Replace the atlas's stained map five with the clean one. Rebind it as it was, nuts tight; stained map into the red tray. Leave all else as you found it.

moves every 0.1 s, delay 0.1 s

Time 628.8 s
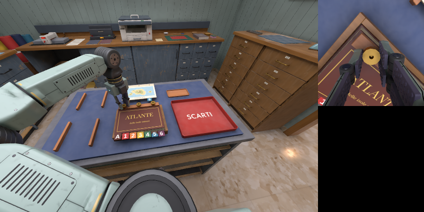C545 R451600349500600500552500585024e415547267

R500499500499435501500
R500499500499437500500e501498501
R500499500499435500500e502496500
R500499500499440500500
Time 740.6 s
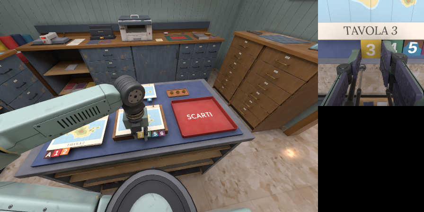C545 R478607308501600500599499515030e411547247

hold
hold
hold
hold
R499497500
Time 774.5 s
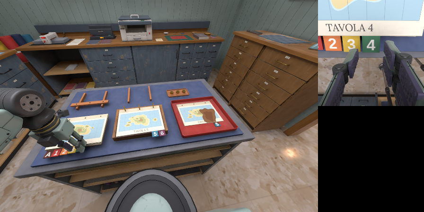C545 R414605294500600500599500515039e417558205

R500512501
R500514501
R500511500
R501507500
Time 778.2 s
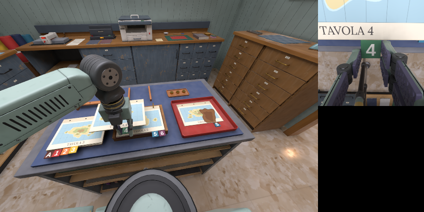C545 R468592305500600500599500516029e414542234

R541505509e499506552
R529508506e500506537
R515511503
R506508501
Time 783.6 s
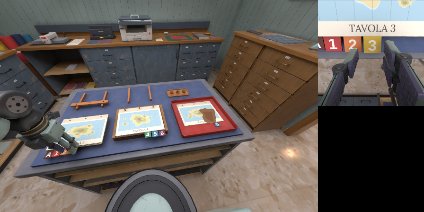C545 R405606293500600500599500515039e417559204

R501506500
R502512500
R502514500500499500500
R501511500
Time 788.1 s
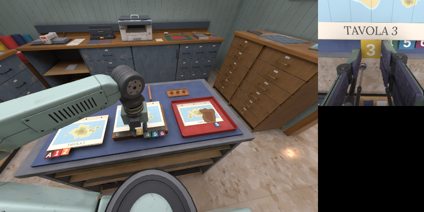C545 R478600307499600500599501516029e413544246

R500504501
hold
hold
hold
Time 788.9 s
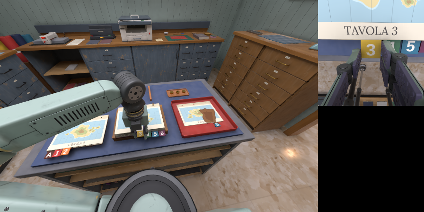C545 R478605308499600500599501516029e412545246

R500506499
hold
R500500500
hold
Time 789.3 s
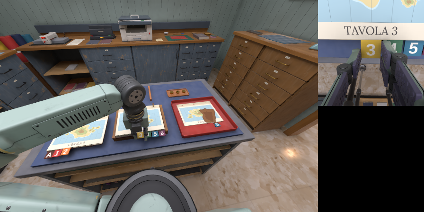C545 R478607307500600500599500516029e412546246

hold
hold
R500500500500500500510
R500500500500500500508
hold
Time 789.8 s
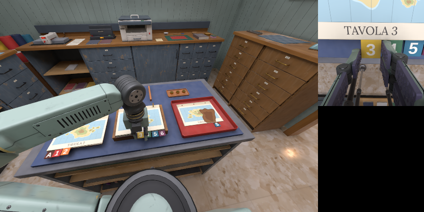C545 R478607308499600500599501516032e412545247

hold
R498496499
R494490499
R484488497
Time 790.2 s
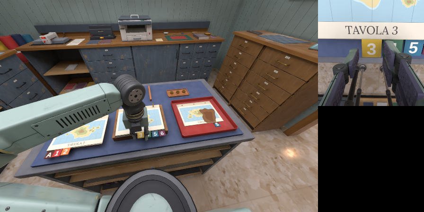C545 R478606307499600500599501516038e412545246

R470492494
R457497491
R449499490
R446500489
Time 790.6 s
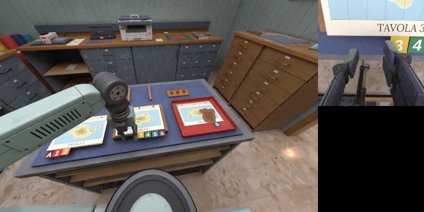C545 R464603305500600500599500516038e411550235

R444500489
R444500488e510504461
R442500488500501500500e512500464
R443500489
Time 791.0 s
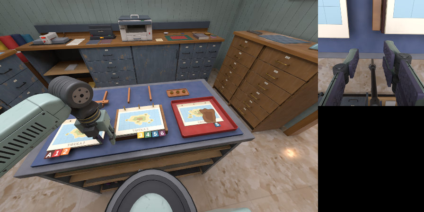C545 R442603300500600500599500516038e412557218

R443501489e510499477
R443501489e511491481
R443500488
R447501489
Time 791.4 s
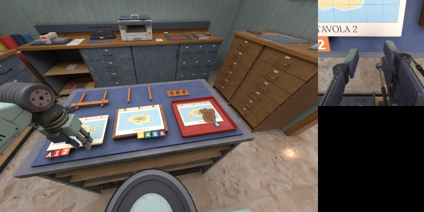C545 R418603296501600500599499515038e416556207

R451504491
R461507493
R474512495
R486512498
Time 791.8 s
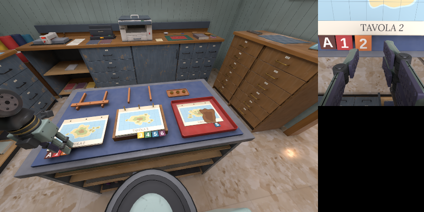C545 R400605292501600500599499515038e417559205

R495506500
hold
hold
hold
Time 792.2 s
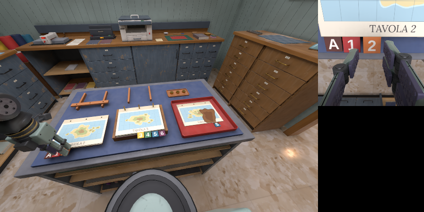C545 R397608292500600500599500515038e416561204

R501507500
R502513500
R501514500
R500511500499500500500
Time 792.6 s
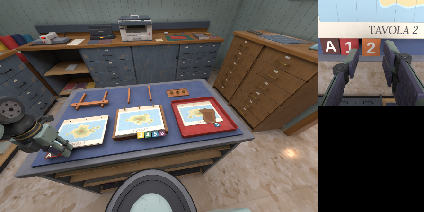C545 R398611292500600501599500515038e416562204

hold
R501502500
hold
R500501500500500500482
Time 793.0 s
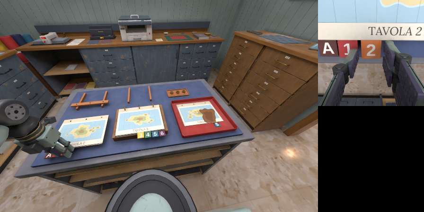C545 R398613292500600500599500515038e416563204

hold
hold
hold
hold
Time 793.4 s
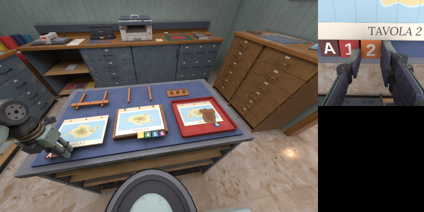C545 R398613292499600500599501515030e416563204

hold
hold
hold
hold
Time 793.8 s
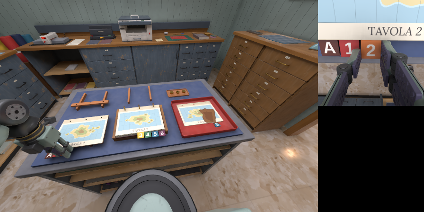C545 R398613292499600500599501515029e416563204

hold
R501492500
R501481501
R503470501
R507464501
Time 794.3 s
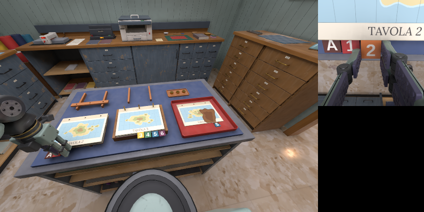C545 R398608292500600499599500515029e416561204

R515463503
R523466505
R536477508
R547488510
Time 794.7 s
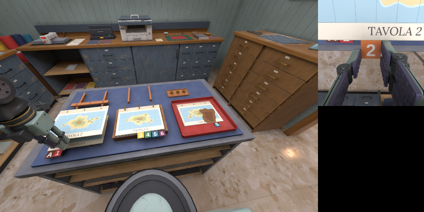C545 R405594293499600500599501516029e418554206

R553496512
R554499512
R554500512
R553500511
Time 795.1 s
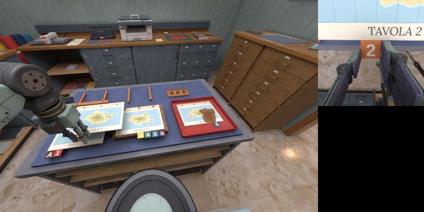C545 R427592298499600499599501515029e418548209

R554500511
R555500511e491498528
R554500512e490499533
R552501512e490500539
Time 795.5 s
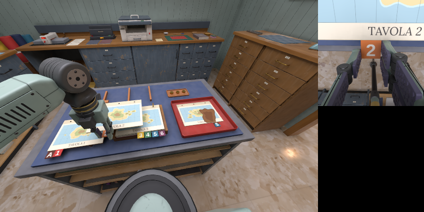C545 R448592302499600499599501516029e417544217

R549502511500500500500e491499541
R542504509e494498536
R529509506e498497524
R517511504e495506516
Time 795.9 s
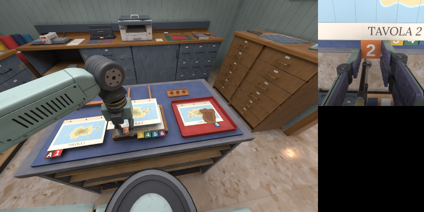C545 R468593306498600499599502515029e414542234

R506508502501500499500e495510508
Re497507502
R500500500
hold
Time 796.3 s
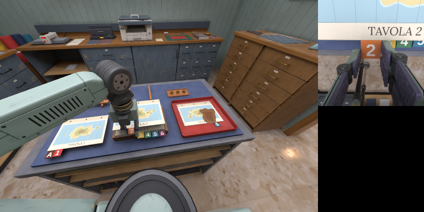C545 R470596306499600499599501515029e413544238

hold
R499502500
R499505499
R500508499
R500509500
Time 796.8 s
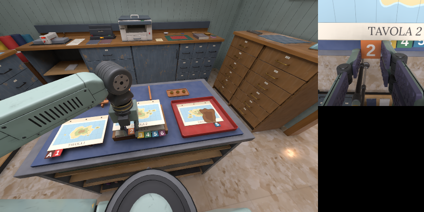C545 R470597306499600499599501515029e412544238

R500509500
R500509500
R500506500501500500500
R500504501
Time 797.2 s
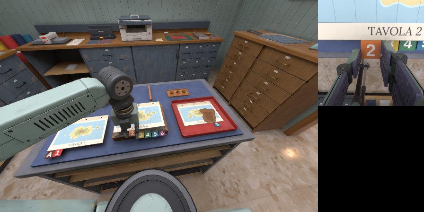C545 R470601306499600499599501516029e412546238

hold
hold
hold
R500503500
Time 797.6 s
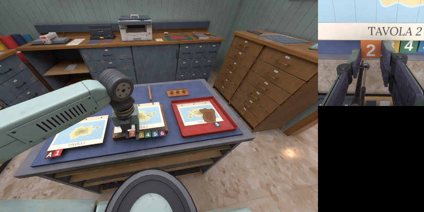C545 R470602306499600500599501516029e412546238

R500508500
R500510500
R500509500
hold
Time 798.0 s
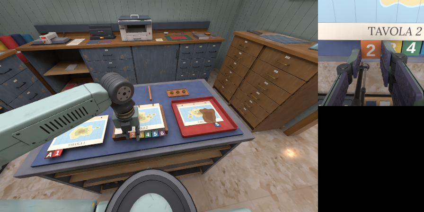C545 R470605306499600500599501516029e411547238

hold
hold
R500500500500500500510
R500500500500500500509
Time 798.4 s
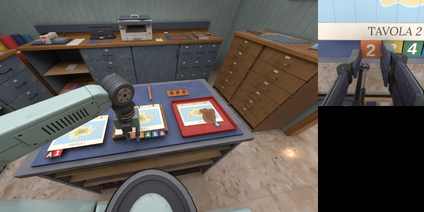C545 R470606306499600500599501515030e411547239

hold
hold
R498497500
R494491499
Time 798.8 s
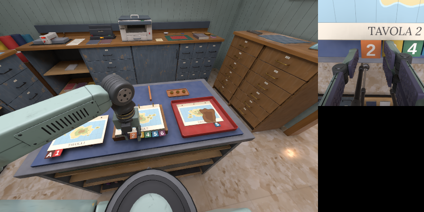C545 R470606306499600500599501515039e411547239

R485488497
R471491494
R458496491
R449499489
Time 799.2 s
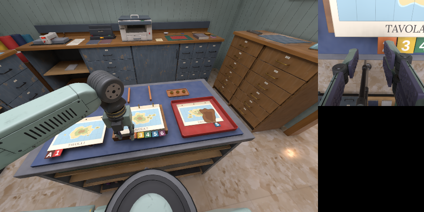C545 R462602305499600500599501516039e411549233

R443500488500500500500
R442501488e507512463
R442501489e511499467
R443500489e510499473
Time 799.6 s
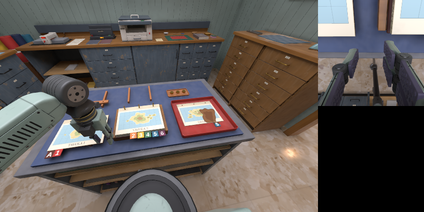C545 R439602300500600500599500515039e412557217

R443500488e507505479
R442500488e509496482
R442500489e509490487
R443500489e505495493
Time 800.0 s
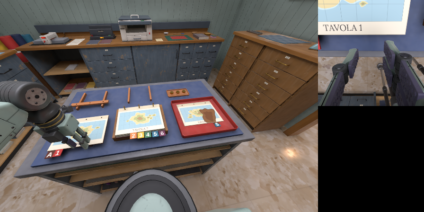C545 R415602295500600500599500515039e416557207

R446503490500501500500
R450506491
R461511493
R476515496
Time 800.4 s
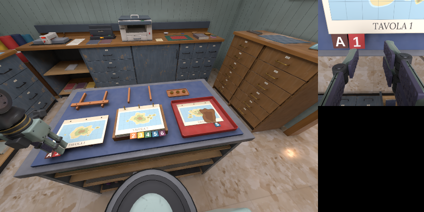C545 R394604291501600500599499515039e417558205

R487515498
R495509500
hold
hold
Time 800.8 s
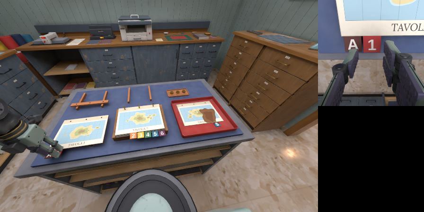C545 R389608290500600500599500515039e416561205

hold
hold
R501506501500499500500
R502512501500498500500
R502514500
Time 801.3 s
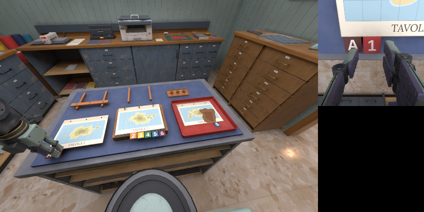C545 R389609291500600500599500515039e416561205

R501511499
R500506500
hold
R500501500500500500482
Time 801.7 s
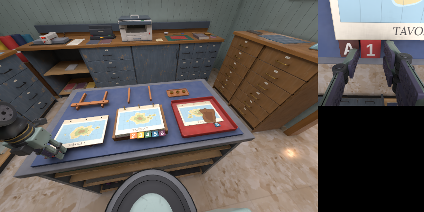C545 R390613291500600500599500516038e416563205

hold
R500501500
hold
hold
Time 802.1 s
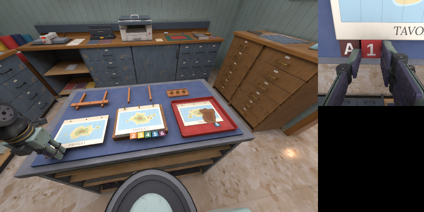C545 R390613291500600500599500516030e416563205

hold
hold
hold
hold
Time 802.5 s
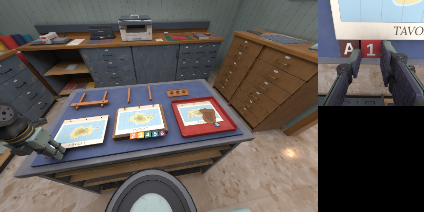C545 R390613291500600500599500516030e416563205

hold
R500492500
R500481501
R502469501
R507464501
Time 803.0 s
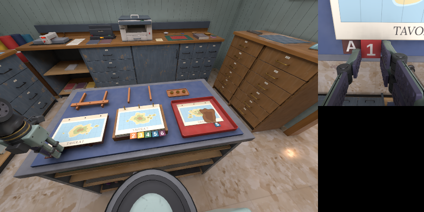C545 R390609291500600499599500516029e416561205

R513462503
R521466504
R534476507
R545487509
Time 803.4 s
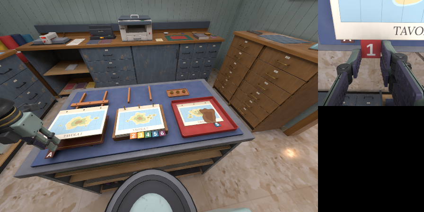C545 R396594292500600499599500516029e417553206

R552494511
R554498511
R555500511
R555500512
